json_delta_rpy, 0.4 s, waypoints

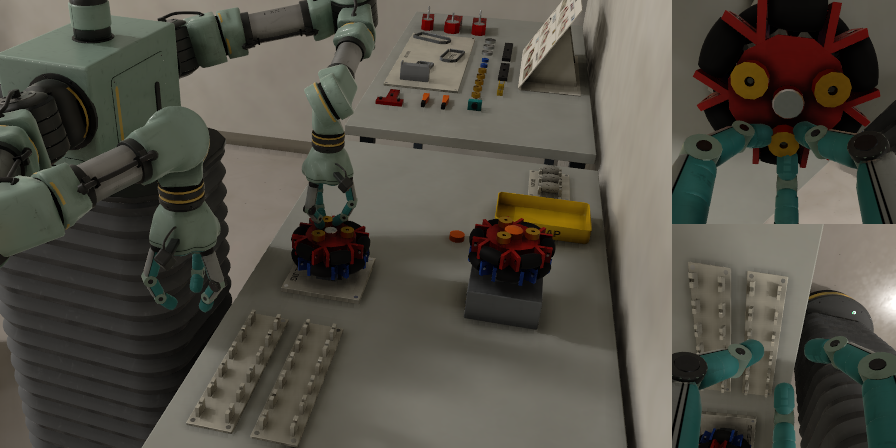R 342 -298 1020, 0 0 -100, -95 30 0, 39, tips 0 -27 147, 24 13 147, -24 14 146. L 400 125 931, 0 0 -100, -35 -94 0, 17, tips 0 17 146, 14 -11 145, -15 -5 146. Base. Camera 804 -1086 1651, -26 83 -50, 95 32 2

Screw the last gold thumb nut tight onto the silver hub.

{"right": {"position": {"x": 0.2, "y": 0.0, "z": 0.0}, "rotation": {"roll": -0.1, "pitch": 0.0, "yaw": 0.0}, "index": {"index_x": 0.0, "index_y": -0.1, "index_z": 0.0}, "middle": {"middle_x": -0.1, "middle_y": 0.0, "middle_z": -0.1}}, "left": {"position": {"x": 0.3, "y": 0.2, "z": 0.8}, "rotation": {"roll": 0.1, "pitch": 0.2, "yaw": -17.4}, "grip": 0.02, "thumb": {"thumb_x": 0.0, "thumb_y": -16.1, "thumb_z": -8.0}, "index": {"index_x": -14.8, "index_y": 16.5, "index_z": -11.6}, "middle": {"middle_x": 22.5, "middle_y": 5.6, "middle_z": -12.8}}, "base": {"forward": 0.0, "left": -0.1, "turn_left": 0.0}}
